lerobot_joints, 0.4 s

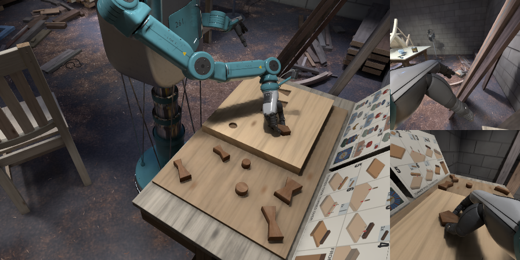R joints 47 -12 -58 46 -15 -98 156, 554 -75 63, 56 -7 -83, -10 -99 1, 14, tips 15 26 124, 15 66 125, 6 45 63. L joints -30 11 -15 144 121 104 -56, 237 366 144, 55 32 -77, 37 -92 -12, 96, tips 15 12 123, 21 -106 124, 4 -106 125. Torso joints 422. Base. Camera 633 -878 793, -34 62 -70, 88 47 -1
{"right_j1.pos": 47.4, "right_j2.pos": -12.4, "right_j3.pos": -58.2, "right_j4.pos": 45.5, "right_j5.pos": -15.4, "right_j6.pos": -98.3, "right_j7.pos": 155.6, "right_grip.pos": 15, "right_thumb_x.pos": 15.1, "right_thumb_y.pos": 26.2, "right_thumb_z.pos": 124.1, "right_index_x.pos": 14.8, "right_index_y.pos": 66.1, "right_index_z.pos": 124.9, "right_middle_x.pos": 6.4, "right_middle_y.pos": 44.9, "right_middle_z.pos": 63.0, "left_j1.pos": -30.0, "left_j2.pos": 11.3, "left_j3.pos": -15.2, "left_j4.pos": 143.8, "left_j5.pos": 121.3, "left_j6.pos": 103.7, "left_j7.pos": -56.1, "left_grip.pos": 100, "left_thumb_x.pos": 15.1, "left_thumb_y.pos": 11.9, "left_thumb_z.pos": 123.1, "left_index_x.pos": 21.2, "left_index_y.pos": -105.6, "left_index_z.pos": 124.3, "left_middle_x.pos": 4.1, "left_middle_y.pos": -106.2, "left_middle_z.pos": 125.3, "t1.pos": 422.1, "forward.pos": 0.0, "left.pos": 0.0, "turn_left.pos": 0.0}

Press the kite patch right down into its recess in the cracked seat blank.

{"right_j1.pos": 48.3, "right_j2.pos": -12.5, "right_j3.pos": -60.4, "right_j4.pos": 43.7, "right_j5.pos": -12.9, "right_j6.pos": -97.3, "right_j7.pos": 157.0, "right_grip.pos": 0, "right_thumb_x.pos": 16.1, "right_thumb_y.pos": 39.2, "right_thumb_z.pos": 121.0, "right_index_x.pos": 16.5, "right_index_y.pos": 53.8, "right_index_z.pos": 121.3, "right_middle_x.pos": 6.4, "right_middle_y.pos": 45.0, "right_middle_z.pos": 63.0, "left_j1.pos": -29.9, "left_j2.pos": 11.3, "left_j3.pos": -15.2, "left_j4.pos": 143.7, "left_j5.pos": 121.3, "left_j6.pos": 103.7, "left_j7.pos": -56.1, "left_grip.pos": 100, "left_thumb_x.pos": 15.1, "left_thumb_y.pos": 11.9, "left_thumb_z.pos": 123.1, "left_index_x.pos": 21.2, "left_index_y.pos": -105.6, "left_index_z.pos": 124.3, "left_middle_x.pos": 4.1, "left_middle_y.pos": -106.1, "left_middle_z.pos": 125.3, "t1.pos": 422.5, "forward.pos": 0.0, "left.pos": -0.1, "turn_left.pos": 0.0}
